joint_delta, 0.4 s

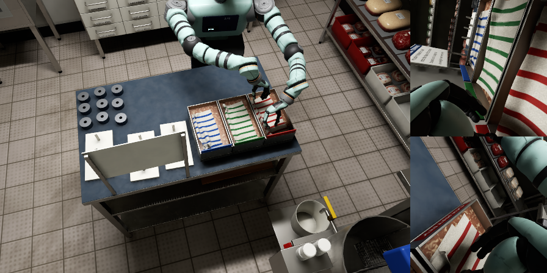R joints 113 15 -67 47 126 -84 -26, 605 132 965, 26 -12 -96, -17 97 -17, 27, tips 13 20 105, 18 59 106, 4 59 105. L joints 86 40 -29 53 103 -78 -48, 758 165 964, 51 0 -86, -17 98 -11, 26, tips 13 -20 104, 18 -59 106, 3 -59 105. Torso joints 148. Base. Camera 1436 -189 2075, -50 4 -87, 8 100 0

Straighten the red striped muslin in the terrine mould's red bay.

R497502497507493504501496t500503500i500497500m500498500 L495498503501500507496497t500498500i500502500m500502500 B500500500
